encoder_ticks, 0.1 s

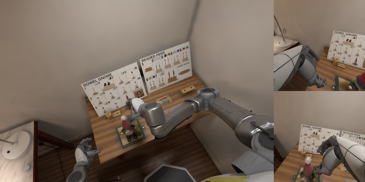R joints 39 32 -62 133 8 -101 111, 536 -36 307, 15 39 -91, 93 -37 -1, 48, tips 13 18 134, 26 82 136, 7 83 136, -11 43 70. L joints 33 70 -83 121 -19 -44 151, 541 211 205, 25 -59 -77, -92 -39 0, 46, tips 12 -8 134, 17 -93 135, 7 -47 80, -11 -44 71. Torso joints 892. Camera 239 44 983, 48 -24 -84, -56 -82 -9
2490,2414,1337,3562,2143,901,3306,48,13,18,134,26,82,136,7,83,136,-11,43,70,2429,2845,1109,3430,1829,1545,3765,46,12,-8,134,17,-93,135,7,-47,80,-11,-44,71,892

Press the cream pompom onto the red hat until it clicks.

2446,2494,1365,3638,2154,913,3295,48,13,19,134,26,82,136,7,83,136,-11,43,71,2428,2845,1109,3429,1828,1546,3766,46,12,-8,134,17,-93,135,7,-47,79,-11,-44,71,893
